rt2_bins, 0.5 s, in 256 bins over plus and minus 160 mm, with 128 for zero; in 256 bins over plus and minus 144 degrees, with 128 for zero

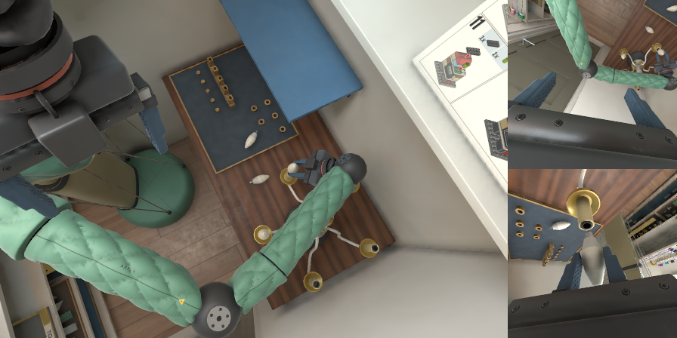R 787 -193 300, -57 25 -78, -44 -90 3, 34. L 463 -316 933, -6 -28 -96, 83 51 -20, 110. Base. Camera 601 -400 1215, 5 24 -97, 99 -11 2

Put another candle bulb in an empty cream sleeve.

0 129 127 113 128 129 128 186 128 128 128 128 128 128 0 128 128 128
